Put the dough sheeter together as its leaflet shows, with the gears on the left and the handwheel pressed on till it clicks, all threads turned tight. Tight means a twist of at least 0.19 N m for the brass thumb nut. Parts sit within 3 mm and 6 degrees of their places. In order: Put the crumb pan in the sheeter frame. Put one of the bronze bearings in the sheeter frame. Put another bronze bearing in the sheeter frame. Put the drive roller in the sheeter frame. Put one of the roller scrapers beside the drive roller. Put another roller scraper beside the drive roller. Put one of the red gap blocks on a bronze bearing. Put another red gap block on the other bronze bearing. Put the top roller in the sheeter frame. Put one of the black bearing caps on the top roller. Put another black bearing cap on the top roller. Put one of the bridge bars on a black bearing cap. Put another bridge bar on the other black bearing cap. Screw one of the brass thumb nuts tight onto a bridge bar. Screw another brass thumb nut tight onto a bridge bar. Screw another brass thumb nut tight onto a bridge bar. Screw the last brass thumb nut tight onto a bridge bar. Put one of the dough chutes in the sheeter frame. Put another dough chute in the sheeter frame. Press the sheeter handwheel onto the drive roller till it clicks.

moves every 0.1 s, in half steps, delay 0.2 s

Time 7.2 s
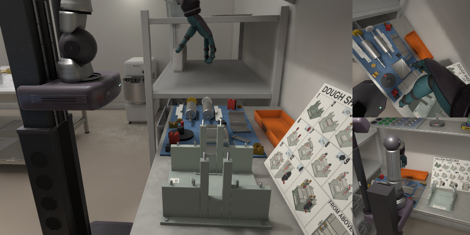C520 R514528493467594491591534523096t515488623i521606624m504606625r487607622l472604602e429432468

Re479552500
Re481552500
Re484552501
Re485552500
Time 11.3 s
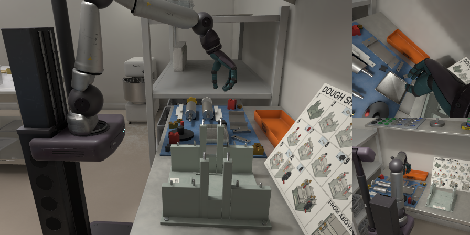C520 R541564495483598500598517498016t515531624i521561625m504563625r488563622l472565609e444478470

R520608502500508494500
R517592501
R515578500501506496500
R512558498
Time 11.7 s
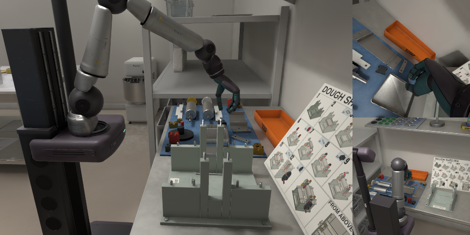C520 R546584495486599501599514494016t515531624i521562626m504562625r488563622l472565609e454482473

R508542500
R504526499499502498500
hold
hold
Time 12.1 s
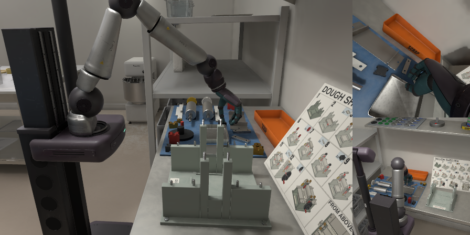C520 R548594495487599501599513492016t515531624i521562626m504562625r488563622l472565609e460485475

hold
hold
R498510499499498498500
R496522501
R496534501
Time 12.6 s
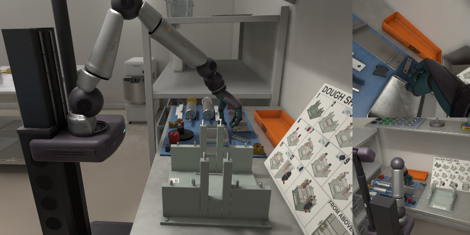C520 R548595495488599501599513491016t515531624i521562626m504562625r488563622l472565609e460485476

R498536501
R498532501
R498526499
R498516499
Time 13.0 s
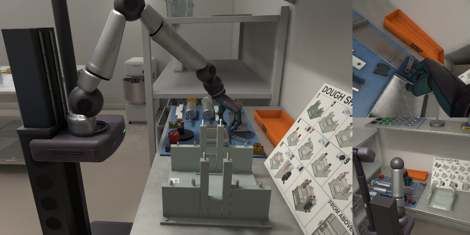C520 R548601496488599501599512492016t515531624i521562626m504562625r488563622l472565609e463487478

hold
hold
hold
hold
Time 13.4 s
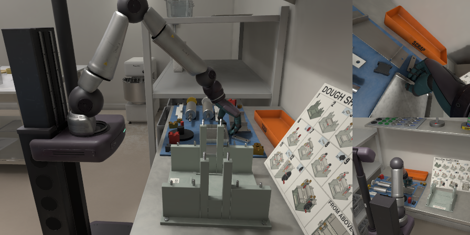C520 R548604496488599501599512492016t515531624i521562626m504562625r488563622l472565609e464488479

Rt500505500i500494500m500495500r500494500l500495500
hold
Rt500505500i500494500m500494500r500494500l500495500
Rt500505500i500494500m500494500r500494500l500495500
Rt500505500i500494500m500494500r500494500l500495500
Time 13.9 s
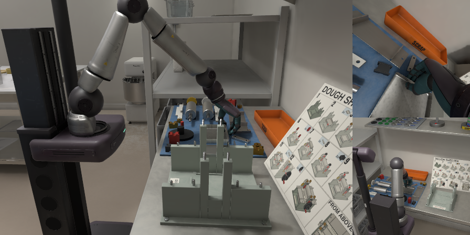C520 R548604496488599501599512492007t515535625i521556626m504557626r488557622l472560609e464488479

Rt500506500m500495500l500495500
Rt500503499m500498499r500496499l500495500
Rt501508497i499494498m500498498r500498499l500494500
R498490499t501515494i499491496m500496497r500497499
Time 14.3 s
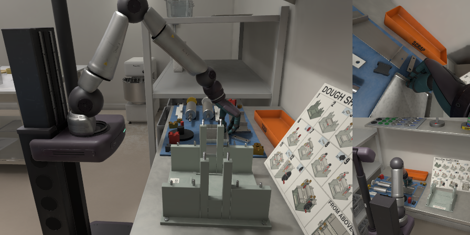C520 R548603496488599501599512492000t515537625i521553626m504553626r487552622l472554609e464488479

R498476499t502519492i499489495m500495497r501497499
R498452494i499490496
R496426487t502518493
R496408466501500502500i499489496
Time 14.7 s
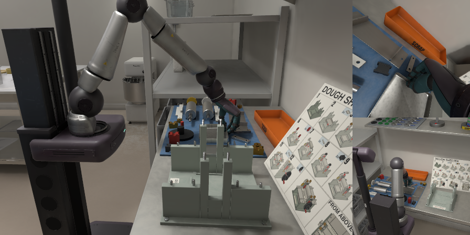C520 R548602496488599500599512492000t515539624i521552626m504552625r487551622l472549609e463487479

R491400438
R490398413499498504500
R486398400498498507500
R485398396498498507500
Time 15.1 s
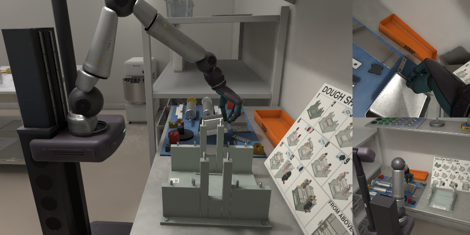C520 R547586487487599501599513492000t515538624i520552626m503552625r488550622l472549609e453482470

R484398394498498507500
R486398393500498506500
R486398393500498506500
R486402391498498507500
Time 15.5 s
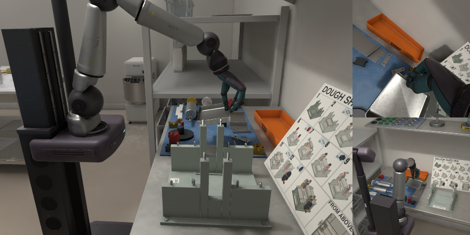C520 R545569470484599499598516493000t515538624i520552626m503552625r488550622l472549609e444479464

R485406390498498507500m501497499
R483424382498500507500
R482450372498500507500
R481474362499498509500
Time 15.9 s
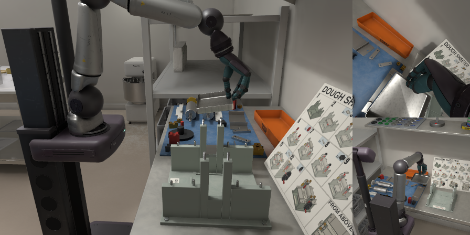C520 R543555454481598499598519494000t515538624i520552626m504552625r488550622l472549609e440478462

R481488357499498509500
R481492355499498509500
R481498355497498509500
R482512365
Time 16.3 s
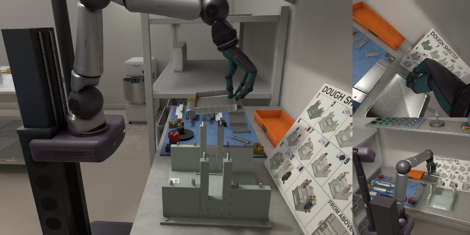C520 R539550429476597498597523494000t515538624i520552626m504552625r488550622l472549609e442479456

R482536380498498507500
R486566406497500505500
R490594438
R494614468e524518463
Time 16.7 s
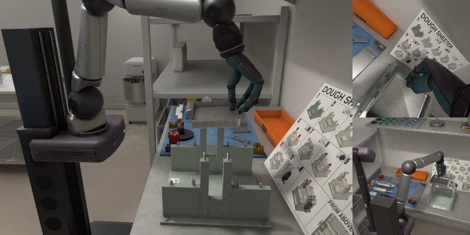C520 R536555408473596496596527495000t515538624i520552626m504552625r488550622l472549609e447482448

R496626487
R497626497
R496618501
R499600502
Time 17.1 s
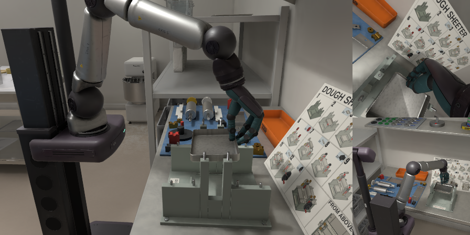C520 R536575403472596496596528495000t515538624i520552626m504552625r488550622l472549609e451485442

R499584502
R498566501
R498548501
R498530501
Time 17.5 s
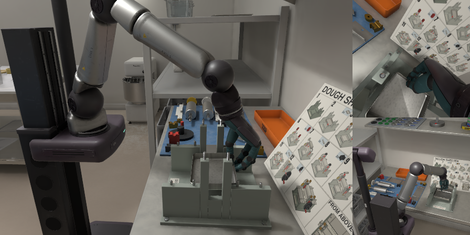C520 R536591403472596496596528495000t515538624i520552626m504552625r488550622l472549609e456489439

R498516501
hold
hold
hold
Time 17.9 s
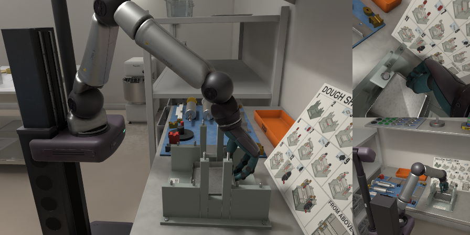C520 R536596403472596496596527495000t515538624i520552626m504552625r488550622l472549609e458490438

hold
Rt501519493m500498499
hold
R499498502
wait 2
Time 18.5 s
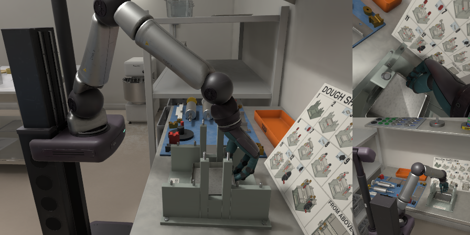C520 R536596403472596496596527495000t515538625i520552626m504552625r488550622l472549609e458490438

R499500502498498501500
R499502502496498499500
R501506502494498500500
R501508502494498500500
